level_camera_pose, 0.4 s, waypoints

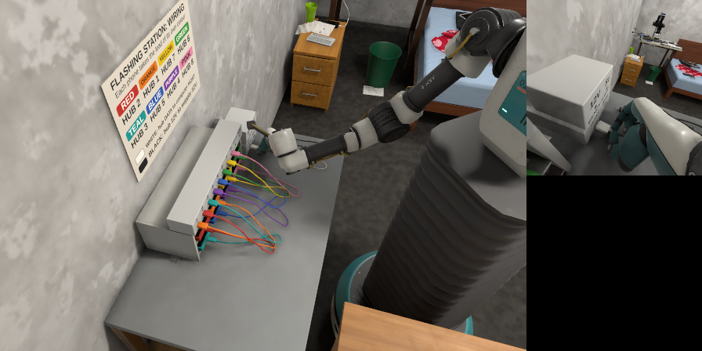R -11 957 933, -43 89 12, 28 0 96, 0, tips 18 38 105, 19 52 109, 7 44 65, -10 40 58, -21 40 53. Base. Camera 1768, 0 76 65, 100 0 0
R497739483457589512528500596000t500500500i500500500m500500500r500500500l500500500 B500500500

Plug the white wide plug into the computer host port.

R497738484457589513528500596000t503518488i505481485m500501498r499501498l500501499
